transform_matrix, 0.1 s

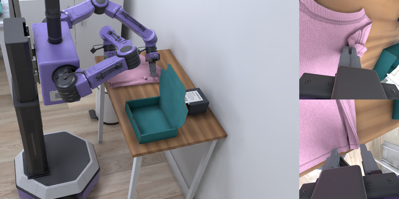R 335 38 58, 0 -52 -86, 0 -86 52, 48. L 580 31 22, -1 -62 -79, 0 -79 62, 4. Base. Camera -65 -1279 1151, 33 66 -67, 93 -33 13
right matrix: 1.000 -0.003 -0.004 0.335 -0.005 -0.855 -0.519 0.038 -0.002 0.519 -0.855 0.058; gripper: 0.048
left matrix: 1.000 -0.004 -0.007 0.580 -0.008 -0.788 -0.616 0.031 -0.003 0.616 -0.788 0.022; gripper: 0.004
base: 0.000 0.000 0.000

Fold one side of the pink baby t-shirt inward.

right matrix: 1.000 -0.003 -0.005 0.335 -0.004 -0.932 -0.363 0.025 -0.003 0.363 -0.932 0.062
left gripper: 0.005
